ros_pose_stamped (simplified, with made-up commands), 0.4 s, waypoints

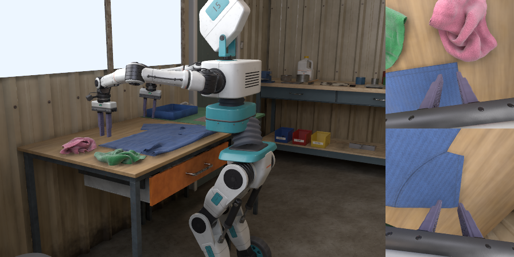R 683 -147 867, 16 -5 -99, 88 46 12, 43. L 572 347 861, 0 0 -100, 100 0 0, 36. Base. Camera -779 1701 1303, 51 -83 -22, -85 -52 0
right_pose: {position: {x: 0.6826, y: -0.1466, z: 0.8669}, orientation: {x: 0.518, y: 0.851, z: 0.021, w: 0.084}}
right_gripper: {position: 0.0427}
left_pose: {position: {x: 0.5725, y: 0.3465, z: 0.8606}, orientation: {x: 0.705, y: 0.709, z: -0.001, w: 0.002}}
left_gripper: {position: 0.0363}
base: {forward: 0.0000, left: 0.0000, turn_left: 0.000}

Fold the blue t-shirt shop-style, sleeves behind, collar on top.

right_pose: {position: {x: 0.6898, y: -0.1463, z: 0.8607}, orientation: {x: 0.319, y: 0.938, z: 0.011, w: 0.131}}
left_pose: {position: {x: 0.5744, y: 0.3466, z: 0.8558}, orientation: {x: 0.705, y: 0.709, z: -0.001, w: 0.001}}
left_gripper: {position: 0.0333}
